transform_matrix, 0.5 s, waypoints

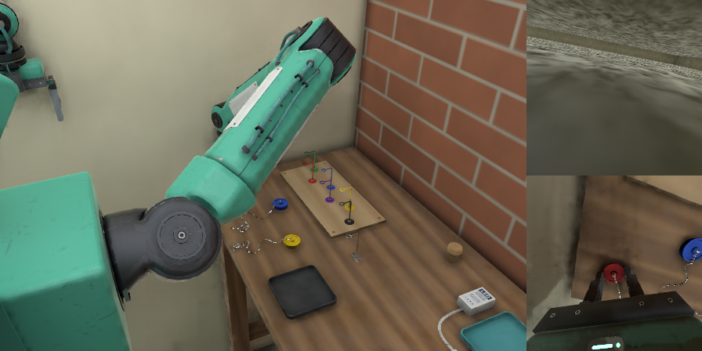R 546 -482 17, -1 -1 -100, -89 -45 1, 38. L 575 -47 293, 0 0 -100, 0 -100 0, 110. Camera -412 -194 709, 78 -30 -55, -38 -93 -3
right matrix: 0.449 -0.893 -0.012 0.546 -0.893 -0.449 -0.006 -0.482 0.000 0.013 -1.000 0.017; gripper: 0.038
left matrix: 1.000 0.001 -0.002 0.575 0.001 -1.000 0.002 -0.047 -0.002 -0.002 -1.000 0.293; gripper: 0.110

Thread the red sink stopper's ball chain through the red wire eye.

right matrix: 0.552 -0.834 -0.006 0.540 -0.834 -0.552 0.001 -0.467 -0.004 0.005 -1.000 0.075; gripper: 0.031
left matrix: 1.000 0.001 -0.002 0.576 0.001 -1.000 0.002 -0.047 -0.002 -0.002 -1.000 0.293
